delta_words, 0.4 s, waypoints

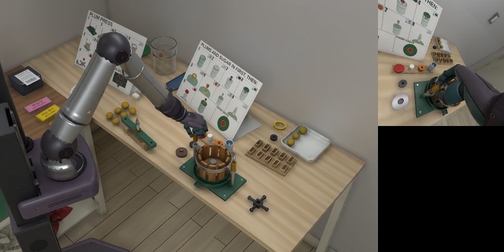R 36 1219 1255, 3 100 3, 99 -4 16, 12, tips 14 34 124, 23 61 125, 6 62 125, -10 43 56, -22 42 51. Base. Camera 1391, 1 68 73, 100 -1 0

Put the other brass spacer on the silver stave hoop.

R left 1 down 25 tipaway 0 close 12t501516495i498492498m500492496r500499500l500500500 B500500500
